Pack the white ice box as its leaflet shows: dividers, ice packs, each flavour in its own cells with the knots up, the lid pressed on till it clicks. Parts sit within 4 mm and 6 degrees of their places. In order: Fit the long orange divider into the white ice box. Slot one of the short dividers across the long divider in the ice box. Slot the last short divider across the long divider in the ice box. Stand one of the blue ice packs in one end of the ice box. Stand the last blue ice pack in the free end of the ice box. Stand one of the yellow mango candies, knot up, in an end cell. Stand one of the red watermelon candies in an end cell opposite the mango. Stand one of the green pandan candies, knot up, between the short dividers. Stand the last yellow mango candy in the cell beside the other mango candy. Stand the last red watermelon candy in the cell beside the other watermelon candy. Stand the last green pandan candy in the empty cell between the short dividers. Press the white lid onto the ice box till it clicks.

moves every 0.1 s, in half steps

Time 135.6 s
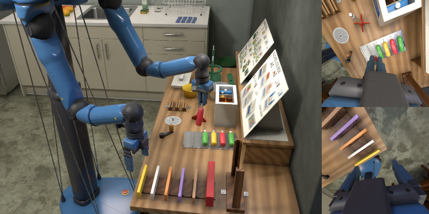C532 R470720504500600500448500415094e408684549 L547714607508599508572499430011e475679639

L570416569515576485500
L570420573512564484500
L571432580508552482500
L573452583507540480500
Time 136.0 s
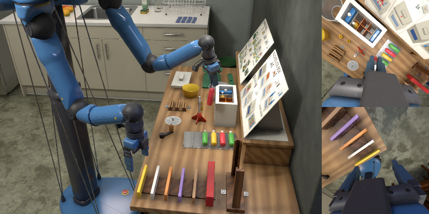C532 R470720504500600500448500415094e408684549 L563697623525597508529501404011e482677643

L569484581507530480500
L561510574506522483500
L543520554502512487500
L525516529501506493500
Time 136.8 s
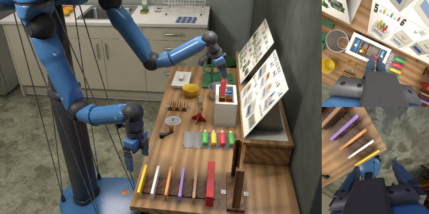C532 R470720504500600500448500415094e408684549 L578698640540592506511502401011e483677651

L498500501
L498512501
L500526500
L499544498
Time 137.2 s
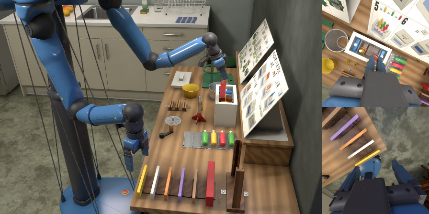C532 R470720504500600500448500415094e408684549 L578701641539592506511502401011e482678651

L499556498499500498500
L499562498
L498566501500500500500
L500570500501500502500
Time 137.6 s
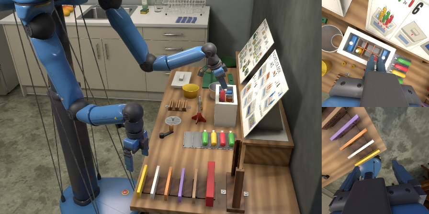C532 R470720504500600500448500415094e408684549 L577715640540592506511502401011e478680652

L503572501500500504500
L504562500500500504500
L502548499
L499534498
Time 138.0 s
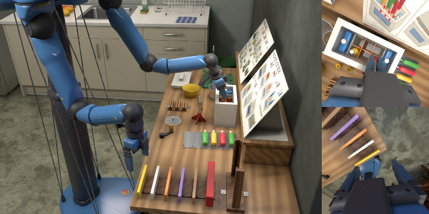C532 R470720504500600500448500415094e408684549 L578729640537593506511502401011e478680652

L498524501500500500510
L498512501500500500506
hold
hold
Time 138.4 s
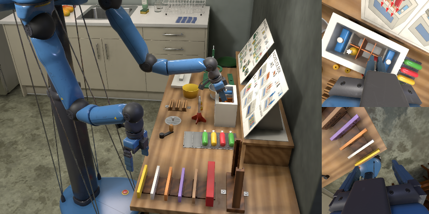C532 R470720504500600500448500415094e408684549 L578732640537593506511502401011e478680652

hold
hold
hold
hold
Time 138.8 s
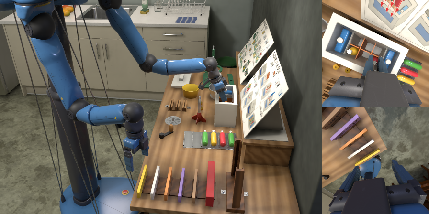C532 R470720504500600500448500415094e408684549 L578732640537593506511502401017e478680652

hold
hold
hold
L500486500
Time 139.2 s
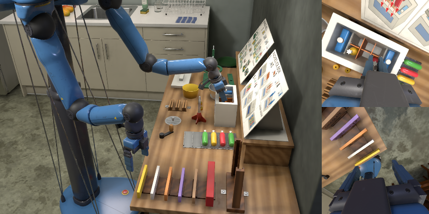C532 R470720504500600500448500415094e408684549 L578732640537593506511502401017e478680652

L499470498500498500500
L490452490497490504500
L477444479490478508500
L450456455482460517500
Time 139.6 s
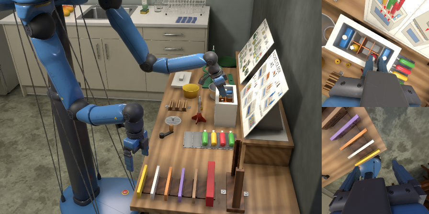C532 R470720504500600500448500415094e408684549 L576723638534594506519499402017e478680651

L425478430475442525500
L416510418473430531500
L417540420476424531500
L433572432483418528500
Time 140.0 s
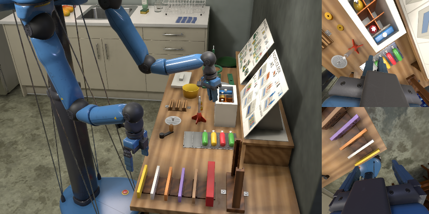C532 R470720504500600500448500415094e408684549 L559724621513599500566491425017e477680647

L451598449490416524500
L469602465495422516500
L482592476499434507500
L489566483499454503500
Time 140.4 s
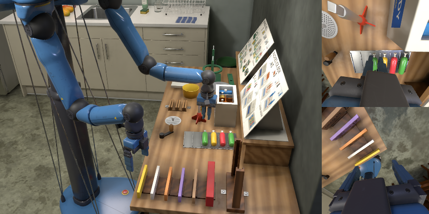C532 R470720504500600500448500415094e408684549 L551746612500600500597500474017e477679643

L492540490501472502500
L495518496500486500500
hold
hold
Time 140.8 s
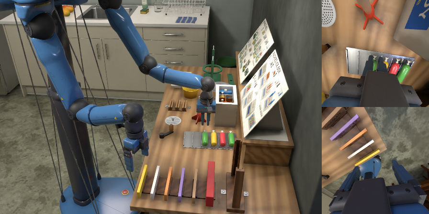C532 R470720504500600500448500415094e408684549 L550751611500600500599500487017e478679642

hold
hold
L501510502
L499522503500498500500
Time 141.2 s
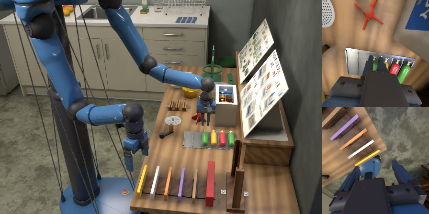C532 R470720504500600500448500415094e408684549 L550753611500600500599500487017e478678642

L498534501
L498542501
L498536501
L500524500
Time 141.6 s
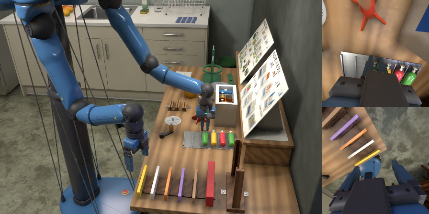C532 R470720504500600500448500415094e408684549 L550761611500600500599500488017e480677642

L500514500
L500506500
hold
hold
L500500500500500500497
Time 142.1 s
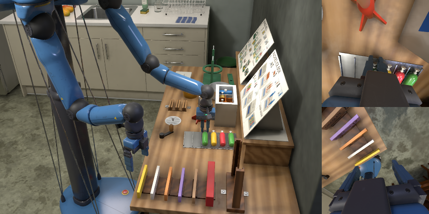C532 R470720504500600500448500415094e408684549 L550762611500600500599500488017e481677641

L500500500500500500496
hold
L498498501500500500497
hold
